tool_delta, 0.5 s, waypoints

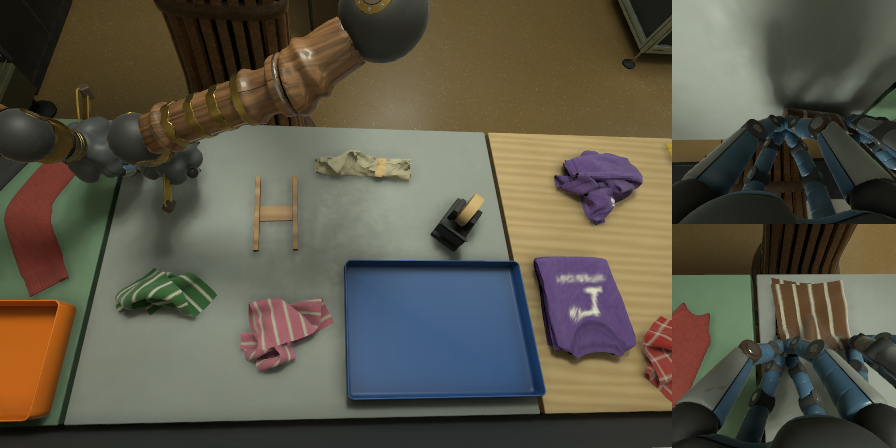R -428 752 458, 10 90 43, 71 25 -66, 4, tips 0 -11 180, 11 -2 180, -1 13 183, -10 2 184. L -306 751 459, -8 90 43, -66 28 -70, 1, tips 0 12 179, 8 1 180, -1 -9 181, -12 -1 180. Base. Camera 800, 6 93 37, 100 -7 0

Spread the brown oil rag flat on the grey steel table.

R479521505504504500496t500528481i464502472m501456467r545497468 L520521505504497497499t500475483i463499470m501538470r537501473 B500500500
